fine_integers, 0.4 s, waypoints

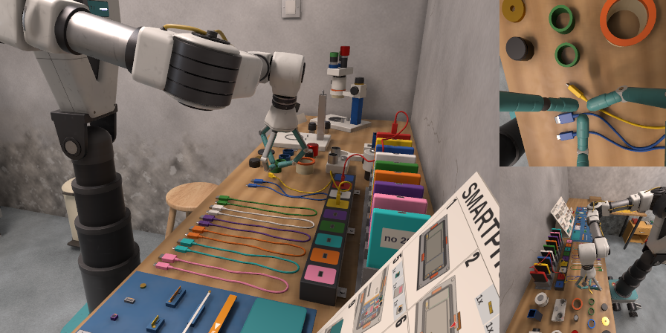R 436 179 22, -14 18 -97, 68 -69 -22, 12, tips 0 -12 167, 11 6 167, -11 6 167. Base. Camera 611 -766 409, -23 90 -36, 97 25 -1
43615,17922,2217,-27044,-11016,886,1232,0,-1223,16725,1100,620,16728,-1106,649,16693,0,0,0

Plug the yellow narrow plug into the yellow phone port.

43302,18287,2613,-26526,-9473,1577,1261,0,-1292,16754,1118,640,16743,-1125,669,16707,-1,10,0
